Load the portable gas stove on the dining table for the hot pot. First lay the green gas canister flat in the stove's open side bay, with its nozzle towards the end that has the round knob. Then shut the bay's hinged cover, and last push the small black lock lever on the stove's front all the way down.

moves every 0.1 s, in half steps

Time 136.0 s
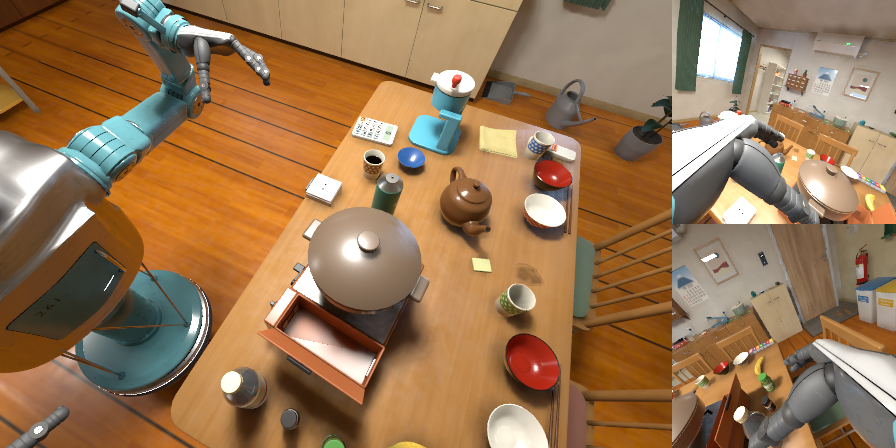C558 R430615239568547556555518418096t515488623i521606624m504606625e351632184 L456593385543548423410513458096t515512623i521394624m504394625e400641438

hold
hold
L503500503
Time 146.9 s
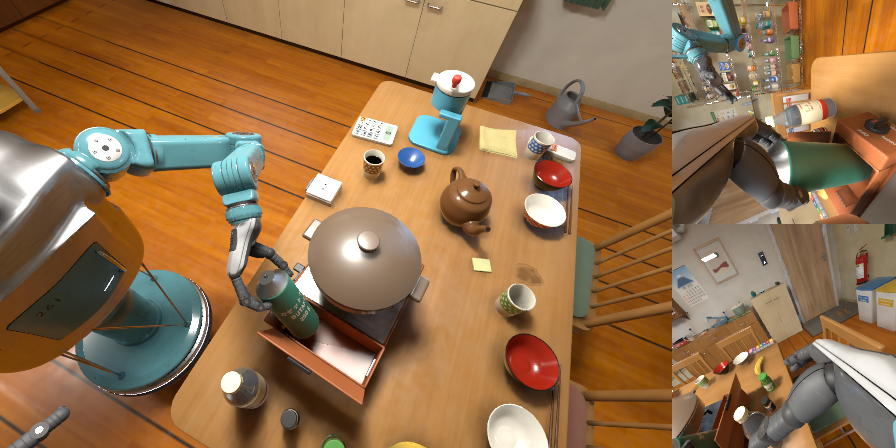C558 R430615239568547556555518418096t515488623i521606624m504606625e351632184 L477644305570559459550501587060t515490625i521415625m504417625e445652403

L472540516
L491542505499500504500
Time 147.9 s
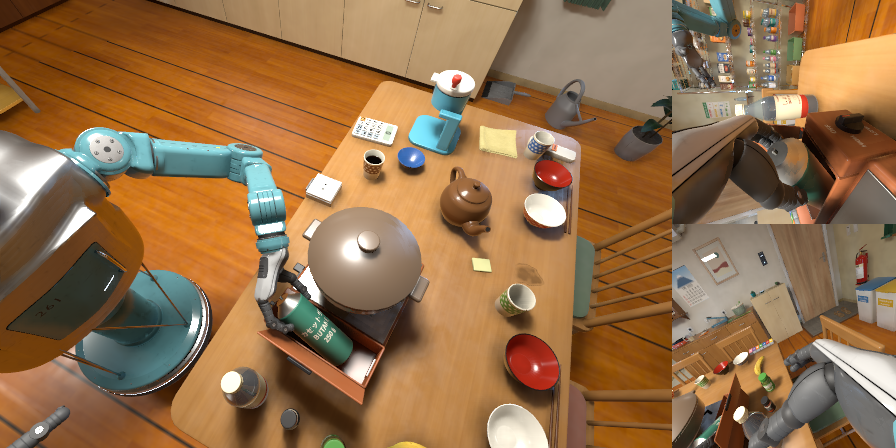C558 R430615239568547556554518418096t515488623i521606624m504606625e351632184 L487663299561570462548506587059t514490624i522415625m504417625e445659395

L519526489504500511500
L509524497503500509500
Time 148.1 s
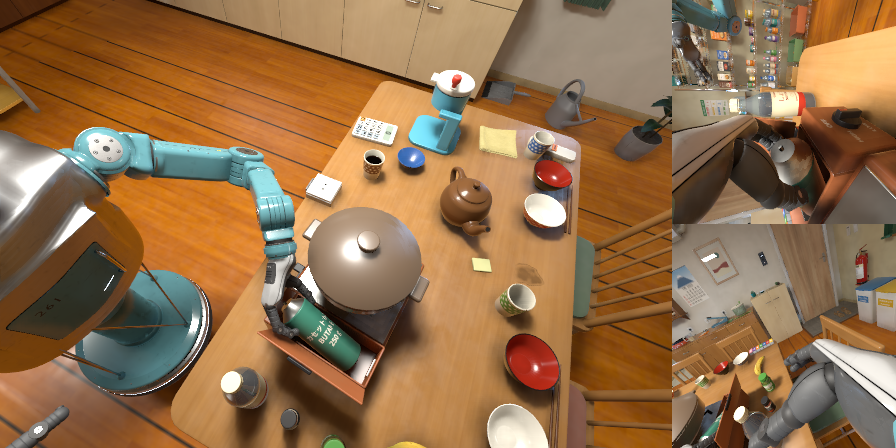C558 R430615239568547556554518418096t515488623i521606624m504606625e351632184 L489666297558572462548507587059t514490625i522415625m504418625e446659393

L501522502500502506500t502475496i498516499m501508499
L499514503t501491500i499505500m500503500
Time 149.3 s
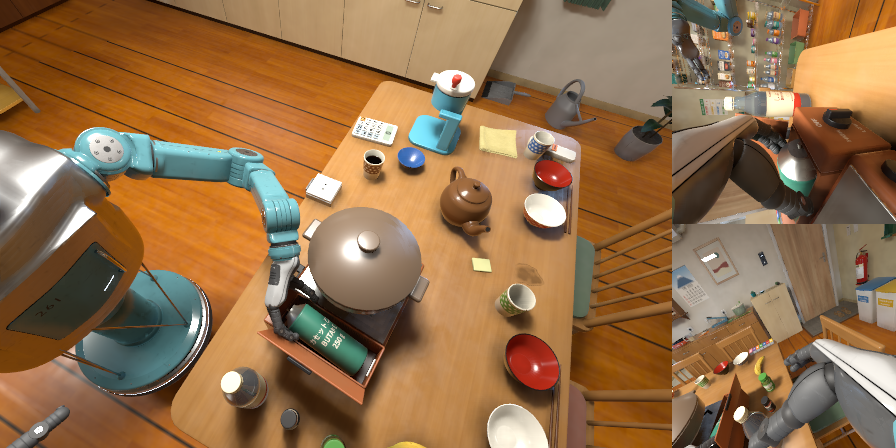C558 R430615239568547556554518418096t515488623i521606624m504606625e351632184 L489669298555574462549508587077t515500625i521407626m504408626e445660393

L484482510505506502500t500498500i500499499m501501499
L476478515504506505500m500501500
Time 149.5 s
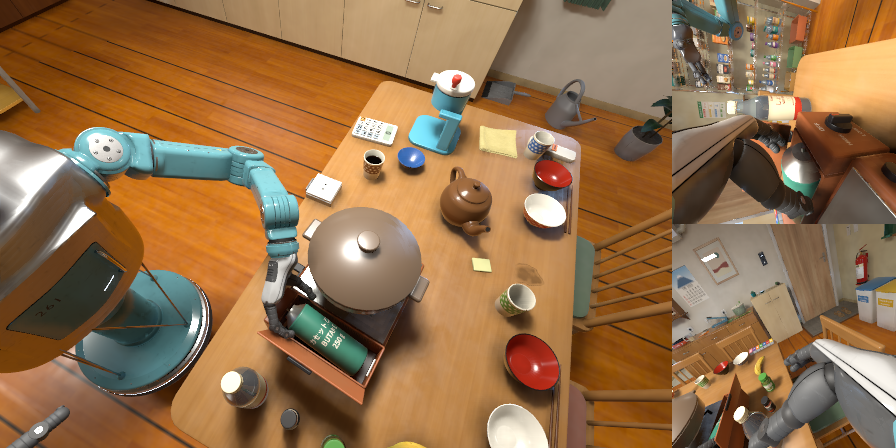C558 R430615239568547556554518418096t515488623i521606624m504606625e351632184 L487667299553576462551507586077t515499625i521406625m504408625e446659394

L471480519505504507500t500490501i500507501m500504500
L471484519504500505500t501479500i500514501m500508500
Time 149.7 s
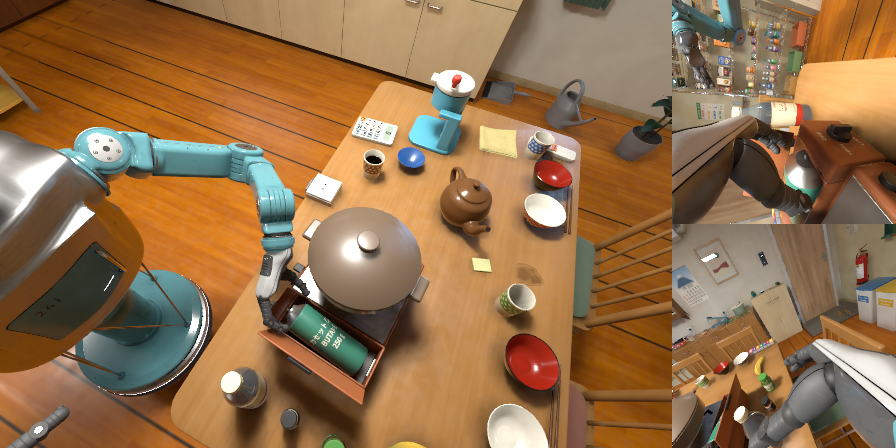C558 R430615239568547556555518418096t515488623i521606624m504606625e351632184 L484665301552577463552507585073t515497625i521408625m504409625e446657396

L473490514502500506500t500500499i500503500m500502500
L480498509502500506500t500502499i500501499m500505500
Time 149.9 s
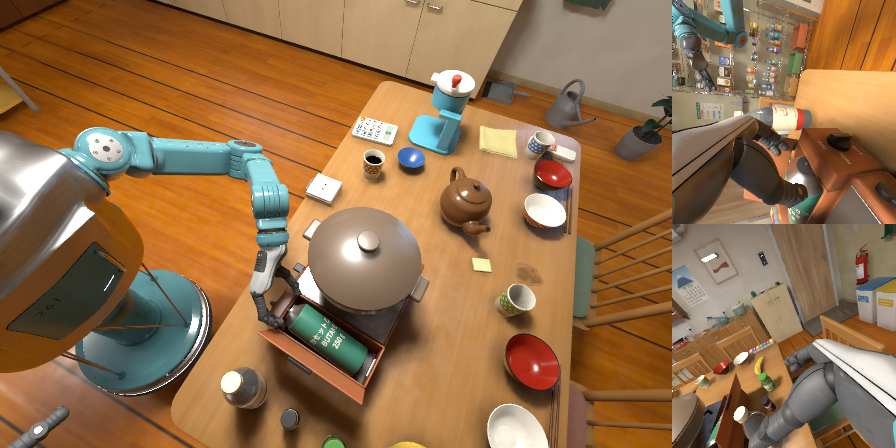C558 R430615239568547556555518418096t515488623i521606624m504606625e351632184 L481664303550579464551507585060t515489625i521414626m504413625e445657397

L489502504504500505500t500501499i500502499m500505500
L496504499t500497500m500505500
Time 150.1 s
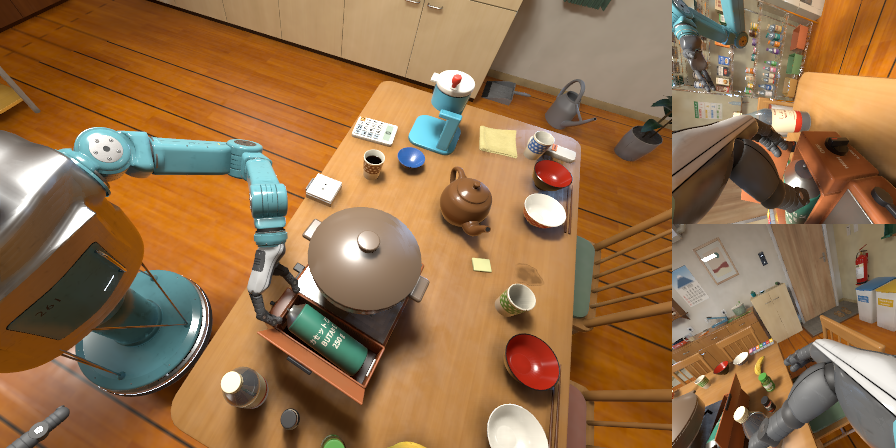C558 R430615239568547556554518418096t515488623i521606624m504606625e351632184 L480664303549580465551507586061t515491624i521415625m504416625e445656398

L500506494501502504500t500495500i500505500m500505500
L502510495t500495500i500505500m500505500
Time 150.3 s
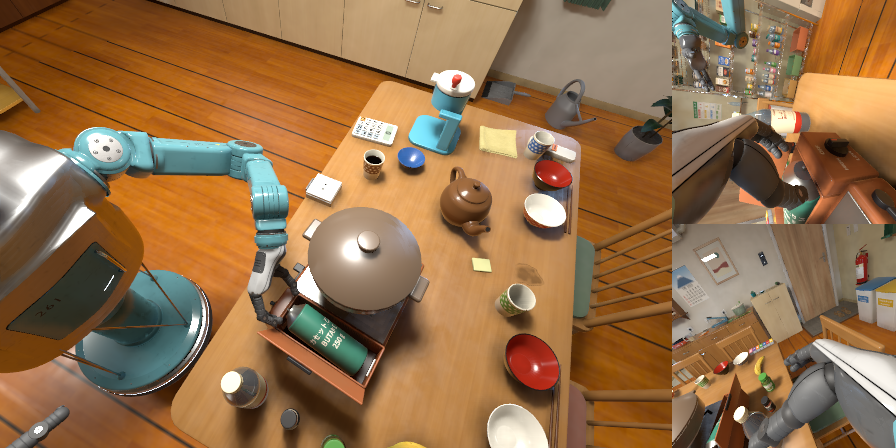C558 R430615239568547556554518418096t515488623i521606624m504606625e351632184 L480665303547581465552507585053t515487624i521419625m504420625e445656397

L505512496t500493500i500508500m500505500
L508514497t500496500i500505500m500505500
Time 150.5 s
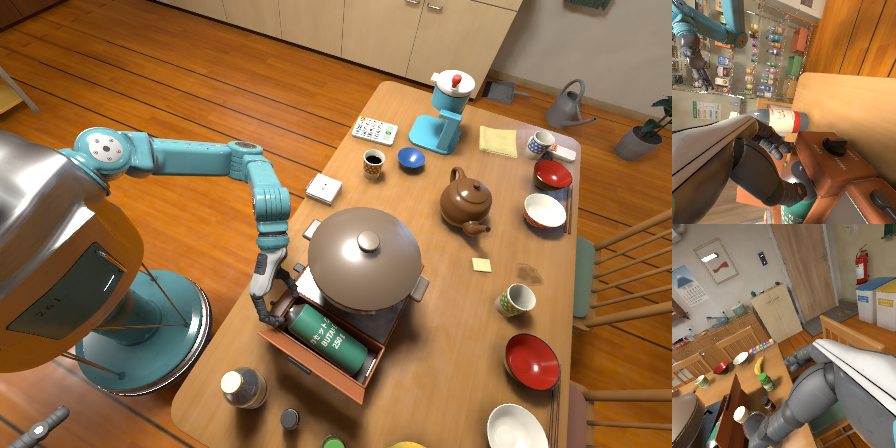C558 R430615239568547556554518418096t515488623i521606624m504606625e351632184 L480667302547581465552507585045t515483624i521423625m504423625e445657397

L509514495t500496500i500505500m500505500
L510516492t500497500i500504500m500505500
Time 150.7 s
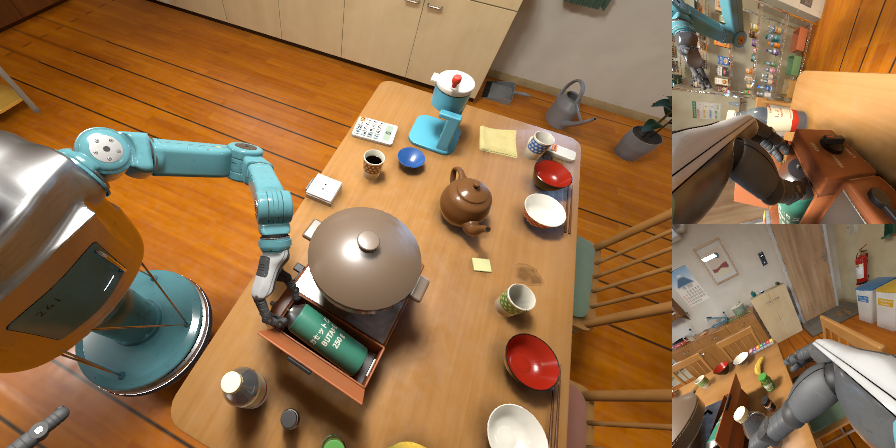C558 R430615239568547556554518418096t515488623i521606624m504606625e351632184 L481668302547581465552507585041t516482624i521426625m504426625e445658396

L512516492t500496500i500504500m500505500
L514516493t500496500i500504500
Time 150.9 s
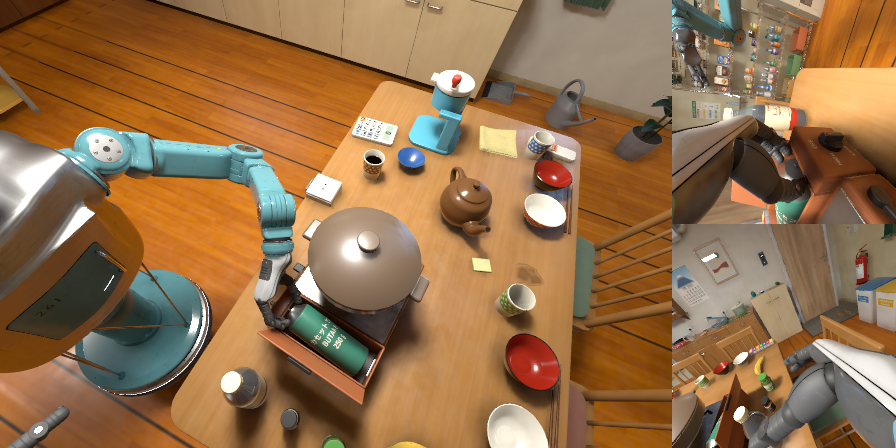C558 R430615239568547556554518418096t515488623i521606624m504606625e351632184 L483670301547581464552507585036t516480624i521428625m504429625e445658395

L514518493t500499500i500501500m500501500
L513516493t500493498i500504499m500502499
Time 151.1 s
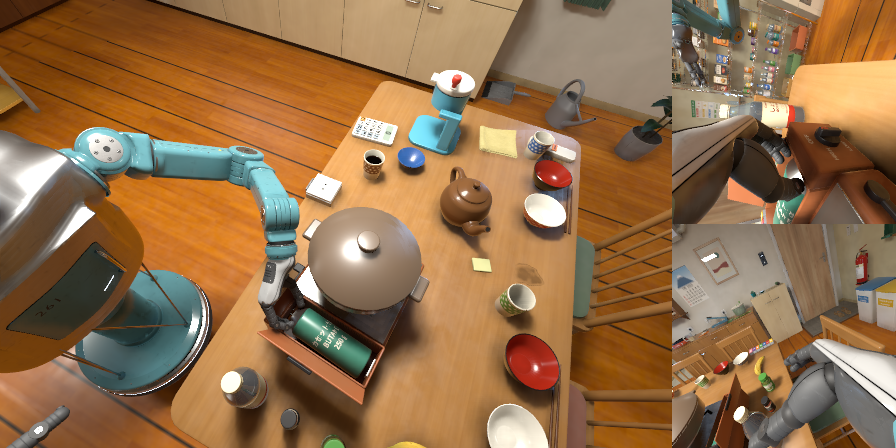C558 R430615239568547556554518418096t515488623i521606624m504606625e351632184 L484672300547581465552507585034t516478624i521430625m504430625e445659394

L513514493t500492498i500505499m500503499
L510510492t499500500i500499500m499500500
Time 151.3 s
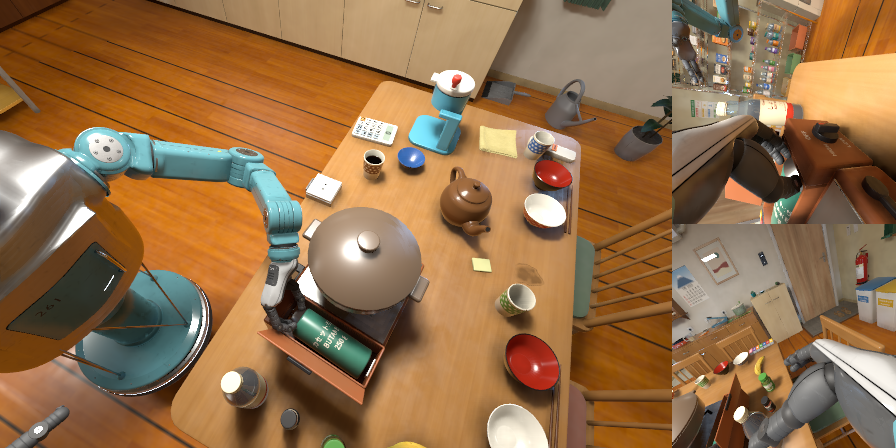C558 R430615239568547556554518418096t515488623i521606624m504606625e351632184 L486673299547581465552507585026t516473623i521433624m504432624e445660393

L510508492t500497500i500501500m500501500
L509504495t500503501i500498501m500499501
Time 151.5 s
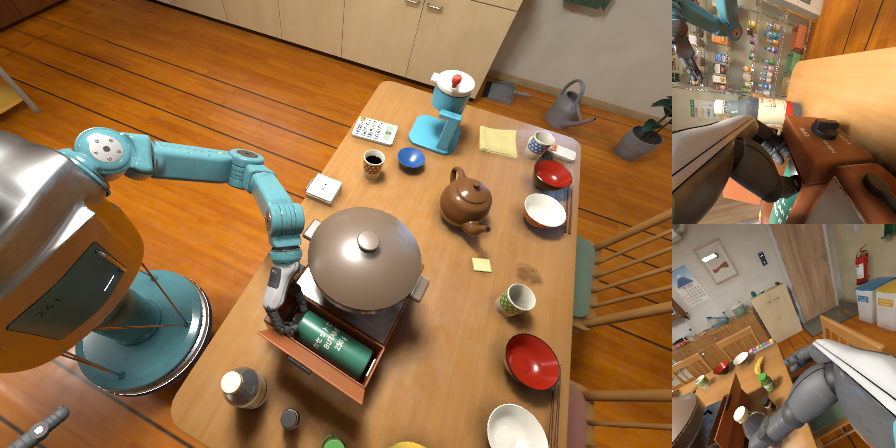C558 R430615239568547556554518418096t515488623i521606624m504606625e351632184 L486674299547581465552507585028t515474624i521431625m504431625e446660392

L508504497t500498500i500502500m500501500
L504502499t500502501i500499501m500499501
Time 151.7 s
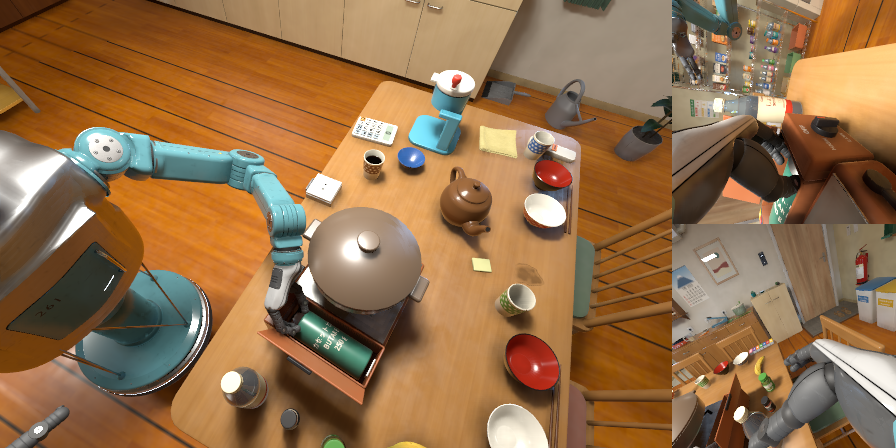C558 R430615239568547556554518418096t515488623i521606624m504606625e351632184 L487674298547581465552507585027t515474624i521432625m504431625e446660392

Lt500502501
Lm500499500
Lt500502501
L500498500t500503501i500499500m500499500
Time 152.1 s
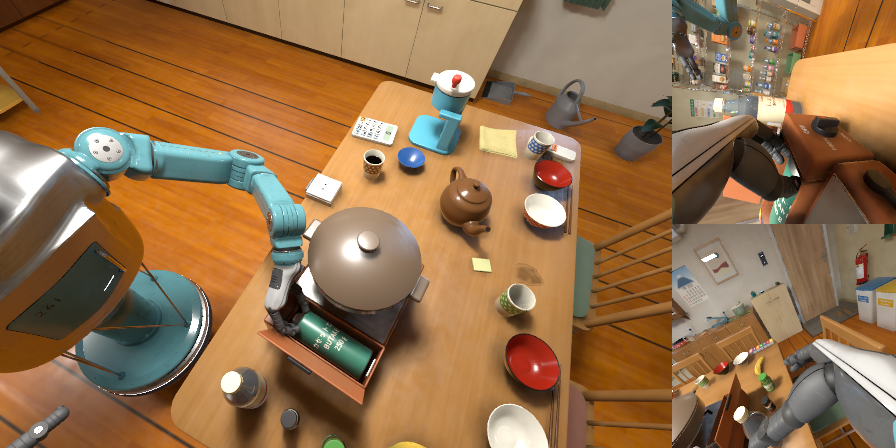C558 R430615239568547556554518418096t515488623i521606624m504606625e351632184 L487674298547581465552507585030t515476625i521431626m504430625e446660392

L498482501t500503500m500499500
L495464504t500503500i500498500m500499500
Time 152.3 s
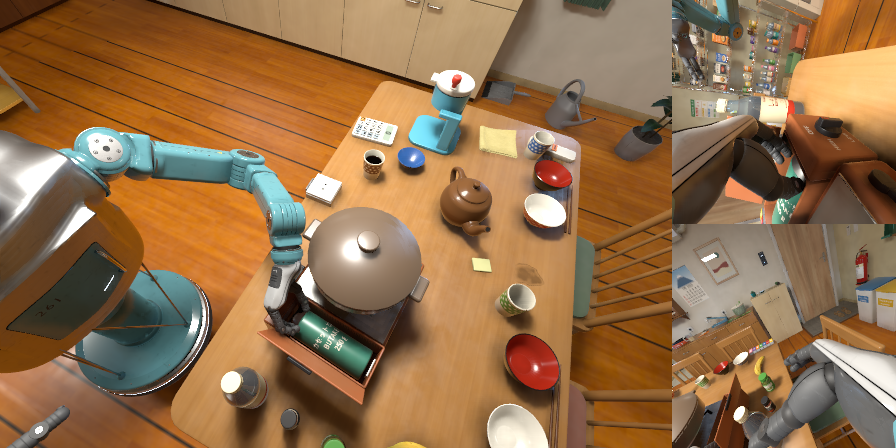C558 R430615239568547556554518418096t515488623i521606624m504606625e351632184 L487672298547581465552507585033t515478625i521430626m504430625e446659392

L489442506i500498500m500498500
L484426503t500500499
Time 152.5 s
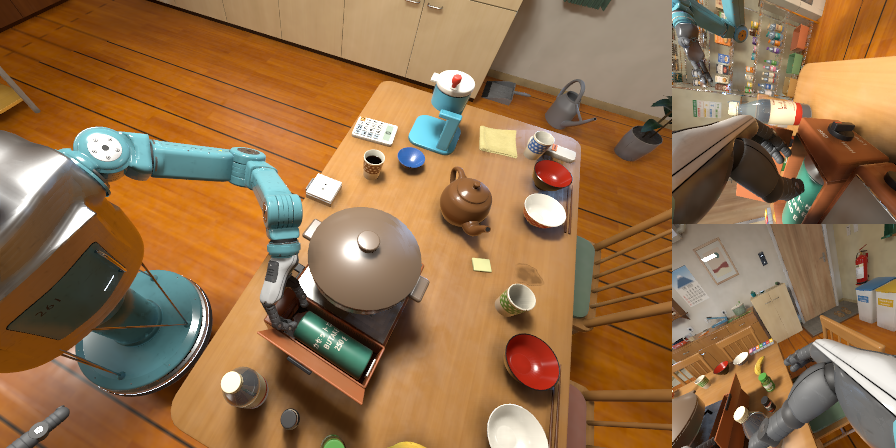C558 R430615239568547556554518418096t515488623i521606624m504606625e351632184 L486667299547581465552507585035t515479625i521429626m504429625e447657392

L479418495t500502500i500497500m500497500
L475418483t500501500i500499500m500499500
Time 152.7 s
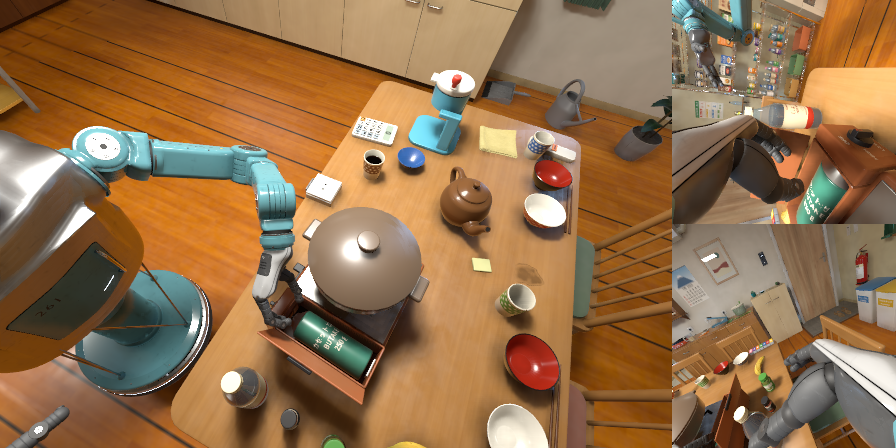C558 R430615239568547556554518418096t515488623i521606624m504606625e351632184 L483656298548581465552507585037t515479625i521427626m504427625e450654390

L472422474t500503500i500496500m500496500
L468434464m500497500
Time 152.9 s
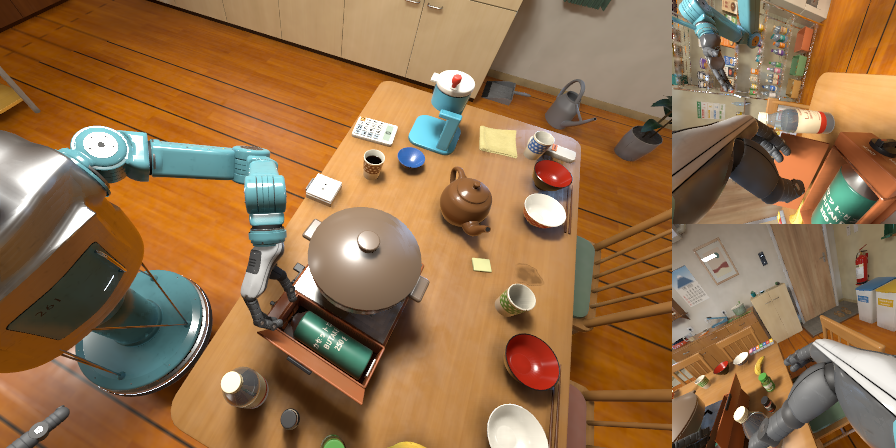C558 R430615239568547556554518418096t515488623i521606624m504606625e351632184 L480648295548581465552507585040t515481625i521425626m504425625e452650387

L468466452
L472500444t500501500
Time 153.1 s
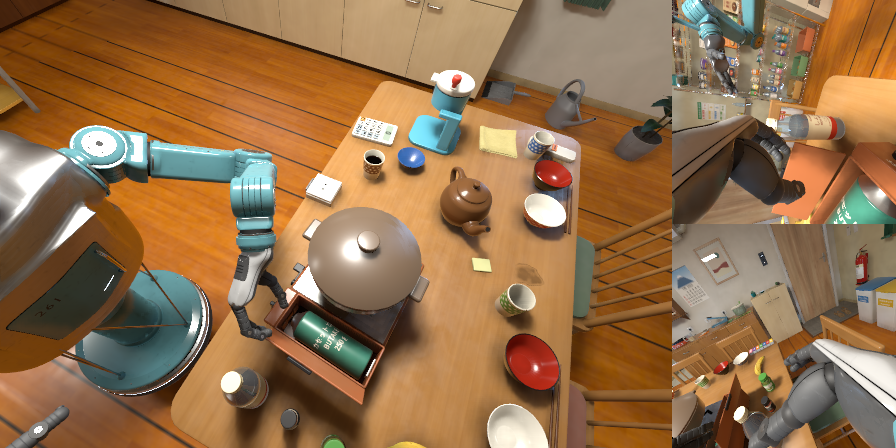C558 R430615239568547556554518418096t515488623i521606624m504606625e351632184 L477645290547581465552507585043t515482624i521424626m504424625e454648382

L483528457
L497544480t500501500
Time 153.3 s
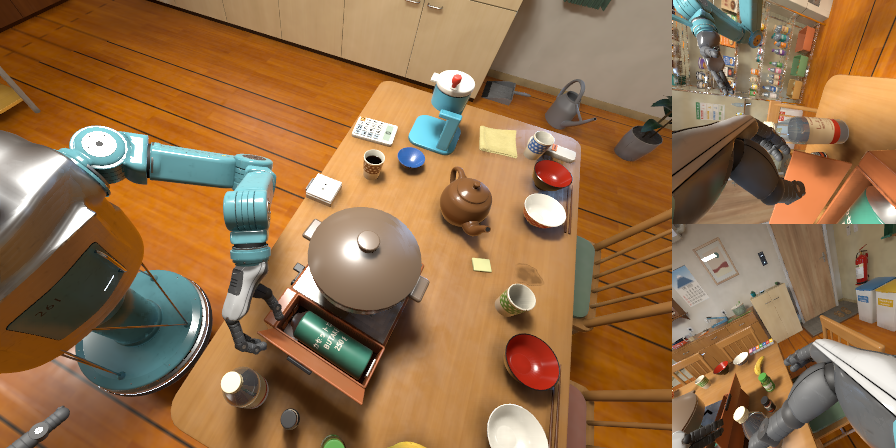C558 R430615239568547556554518418096t515488623i521606624m504606625e351632184 L475648286547581465552507585043t515482625i521424626m504424625e455649379

L511548502499498498500
L521542522t500501500i500499500m500499500
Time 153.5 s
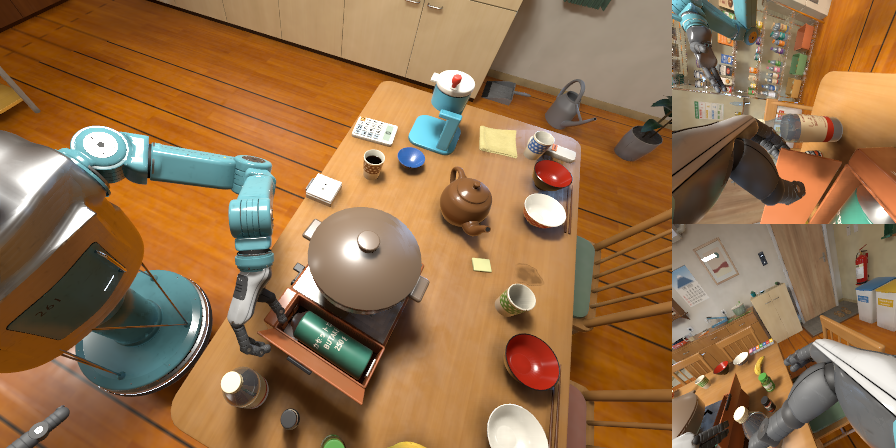C558 R430615239568547556554518418096t515488623i521606624m504606625e351632184 L477654287548580465551506586044t515482624i521424626m504424625e453652380

L524524538499498496500
L526510548497496492500t500502500i500499500m500498500
